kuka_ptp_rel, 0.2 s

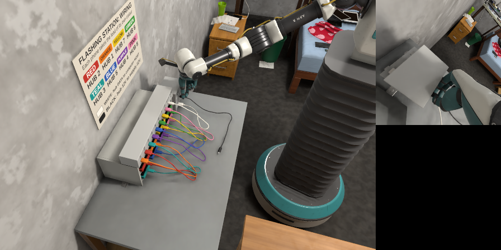R joints 27 46 47 30 -94 131, 345 -664 876, 36 13 -92, -87 -30 -38, 4, tips 14 36 125, 22 56 126, 4 54 124, -10 40 66, -21 39 59. Torso joints 438. Base. Camera 1146 -159 1768, -56 -33 -76, -52 86 0

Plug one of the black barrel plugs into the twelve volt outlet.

GRIP(0.0)
SET_middle({middle_x 0.5, middle_y -1.0, middle_z -0.3})
